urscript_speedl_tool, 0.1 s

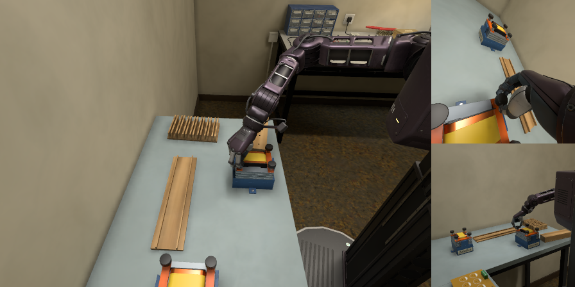R 83 547 536, 1 100 1, -75 1 -67, 13, tips 3 28 102, 22 51 104, 6 56 106, -8 34 50, -18 33 45. Base. Camera 662, 0 66 75, 100 -1 0

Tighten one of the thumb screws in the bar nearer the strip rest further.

speedl(in_tool([0.003, 0.002, 0.001, 0.00, 0.04, 1.27]), a=5)
rq_move(254)
set_thumb([0.017, 0.003, -0.002])
set_index([0.000, 0.000, 0.000])
set_middle([0.000, 0.000, 0.000])
set_ring([0.000, 0.000, 0.000])
set_little([-0.001, 0.011, -0.005])
set_base([0.000, 0.000, 0.00])
